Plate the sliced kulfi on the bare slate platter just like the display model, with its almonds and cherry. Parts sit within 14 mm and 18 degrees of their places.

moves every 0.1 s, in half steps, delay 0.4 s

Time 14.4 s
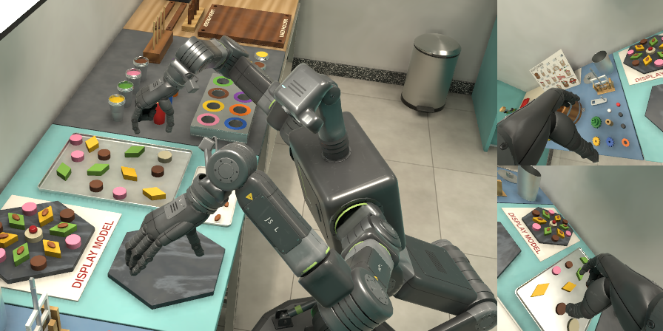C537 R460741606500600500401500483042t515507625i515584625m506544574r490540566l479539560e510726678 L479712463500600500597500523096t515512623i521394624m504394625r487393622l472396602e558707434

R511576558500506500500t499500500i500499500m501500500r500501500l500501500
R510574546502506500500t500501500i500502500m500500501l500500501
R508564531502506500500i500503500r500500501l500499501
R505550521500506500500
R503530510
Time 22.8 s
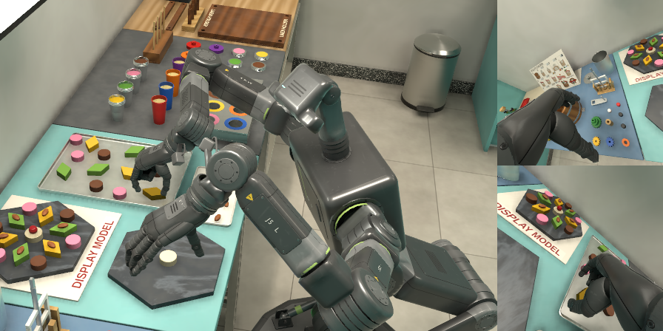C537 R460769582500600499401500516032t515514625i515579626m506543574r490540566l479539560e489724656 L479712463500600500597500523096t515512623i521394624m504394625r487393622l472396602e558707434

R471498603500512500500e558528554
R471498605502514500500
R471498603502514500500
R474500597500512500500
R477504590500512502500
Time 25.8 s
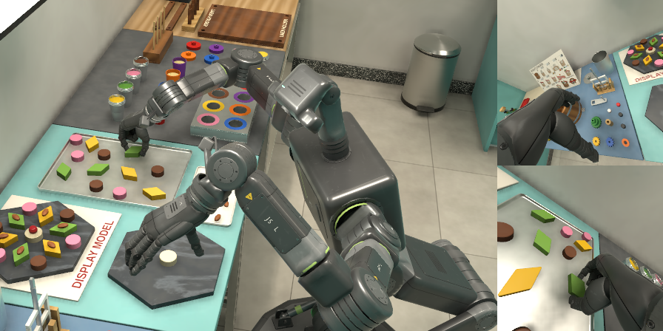C537 R444782639501600500409500541021t515521625i515570626m506543574r490540566l479539560e521738687 L479712463500600500597500523096t515512623i521394624m504394625r487393622l472396602e558707434

R514442471500502502500m500500497l500500497
R527442443500504500500i500496499m500500497r500500497e464476479
R539460418500506500500e451472470
R546480405500508500500m500500498r500501498l500501498e442472460
R549494399500508500500
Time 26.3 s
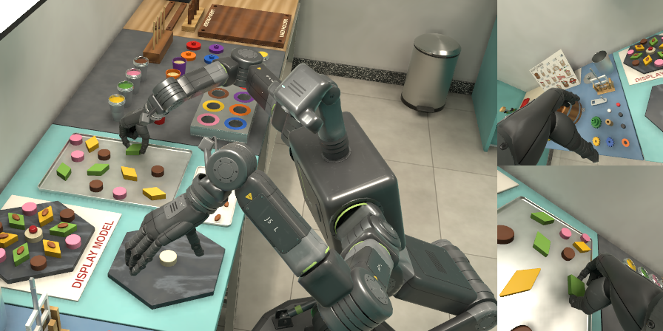C537 R444778638501600500409500541018t515521625i515566626m506544572r490540565l479539558e521737686 L479712463500600500597500523096t515512623i521394624m504394625r487393622l472396602e558707434

R549498397500508500500
R549500399500506498500
R549498399498506498500e431464423
R549496399498506500500e439442412
R549496399500508500500e446420400
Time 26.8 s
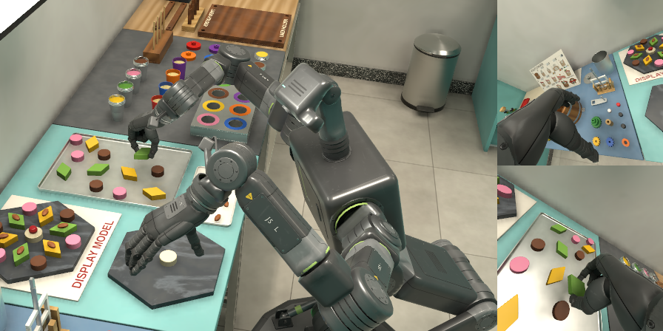C537 R453770618500600500411500546018t515522625i515566626m506544569r491541561l478540555e509731678 L479712463500600500597500523096t515512623i521394624m504394625r487393622l472396602e558707434

R549496399500508500500e458414388
R549498401500506500500e472410386
R549498399498506500500e486412375
R549500401498508498500e496422371
R547494399498508498500e508430370
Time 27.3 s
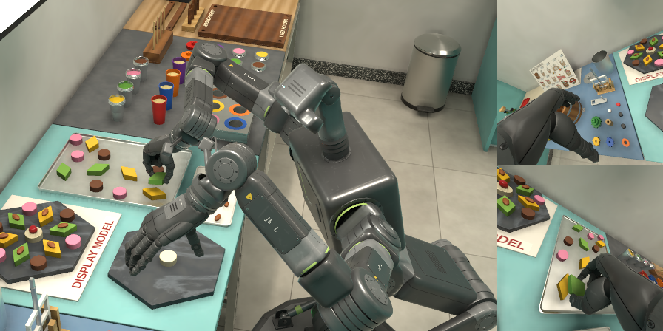C537 R466770591500600500414500551017t515522624i515566625m506544569r491541561l478540555e492719657 L479712463500600500597500523096t515512623i521394624m504394625r487393622l472396602e558707434

R549496399500506500500e508454372
R549498401500506500500e505480378
R547500403498506500500e506496386
R546508409498506500500
R543518419498506500500
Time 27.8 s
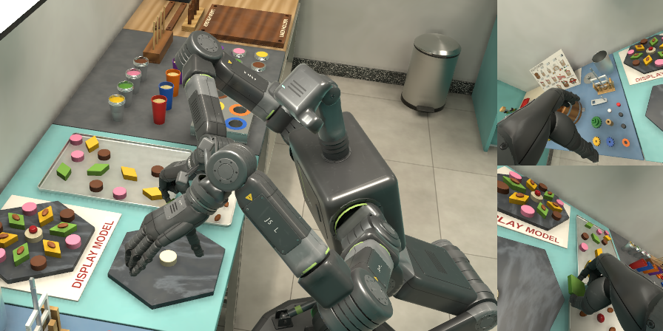C537 R478770565500600500418500557017t515523624i515566625m506544569r491541561l478540555e489697625 L479712463500600500597500523096t515512623i521394624m504394625r487393622l472396602e558707434

R529532445t501505499i501495499
R513540473500504500500e489538458
R505530493
R502516500498500500500
hold
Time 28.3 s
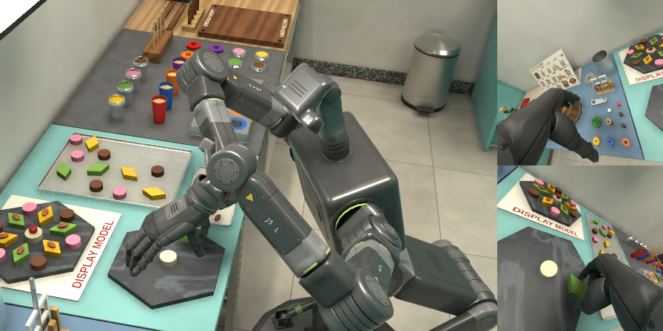C537 R489772541500600500421500562017t515523624i515566625m506544569r491541561l478540555e491696595 L479712463500600500597500523096t515512623i521394624m504394625r487393622l472396602e558707434

R502500502
hold
hold
hold
hold
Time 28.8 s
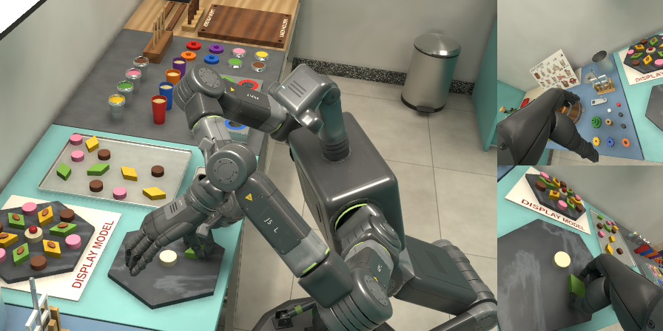C537 R491778537500600500422500563016t516523624i515565625m506544569r491541561l478540555e489701590 L479712463500600500597500523096t515512623i521394624m504394625r487393622l472396602e558707434

hold
R501498506
hold
hold
R500496502
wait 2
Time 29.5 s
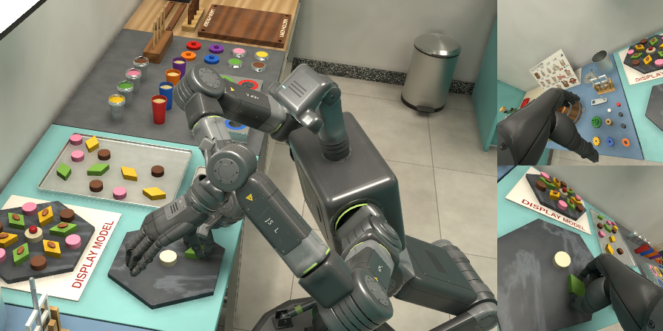C537 R491779537500600500422500563016t516523624i515565625m506544569r491541561l478540555e489701590 L479712463500600500597500523096t515512623i521394624m504394625r487393622l472396602e558707434

R502502502t500502500i500498500
R502504502t500499500i500500501
R502504502i500501500
Rt500498500i500501500
Rt500498500i500502499
R502494502t500497500i500503500
R502478502t500492500i500511500m500500502r500500502l500500502
